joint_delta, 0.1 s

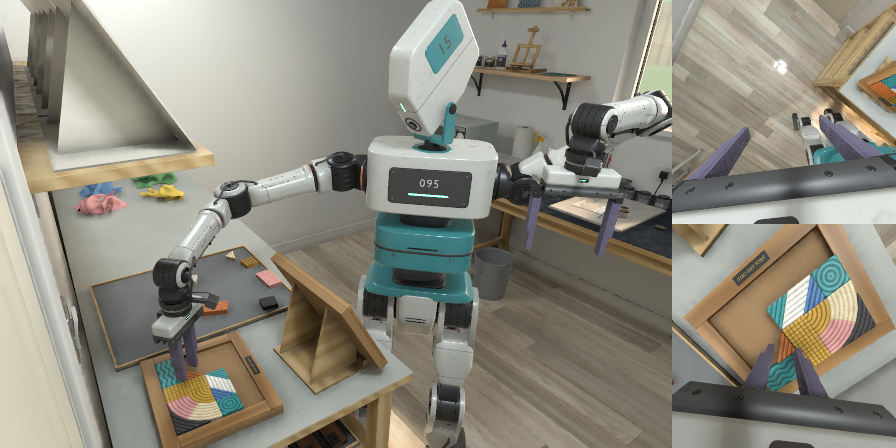R joints 72 62 -82 62 -94 79 -86, 501 -525 53, 0 0 -100, 100 -7 0, 37. L joints -11 130 37 114 -46 91 -138, 340 281 382, 0 0 -100, 0 -100 0, 128. Torso joints 395. Base. Camera 1253 -23 804, -90 -17 -41, -19 98 1

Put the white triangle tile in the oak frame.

R495580507583508507523507 B500500500
